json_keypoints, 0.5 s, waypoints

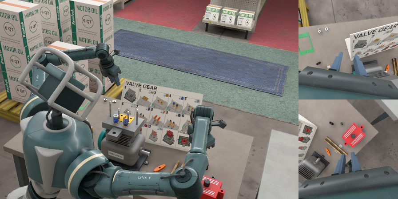R 483 -278 262, 14 8 -99, -10 -99 -9, 18. L 486 345 280, 36 5 -93, 15 -99 1, 35. Base. Camera -332 -964 1165, 53 66 -54, 80 -60 5
{"right": {"points": [466.2, -287.1, 380.5, 484.4, -259.2, 263.6, 480.8, -296.7, 260.2]}, "left": {"points": [442.3, 338.9, 391.7, 489.7, 317.7, 280.1, 481.6, 371.8, 279.8]}, "base": [0.0, 0.0, 0.000]}

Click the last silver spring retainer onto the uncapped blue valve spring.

{"right": {"points": [466.4, -287.0, 380.5, 484.6, -259.2, 263.6, 480.9, -296.7, 260.2]}, "left": {"points": [488.0, 472.0, 295.4, 538.3, 460.7, 183.6, 520.6, 512.4, 183.8]}}
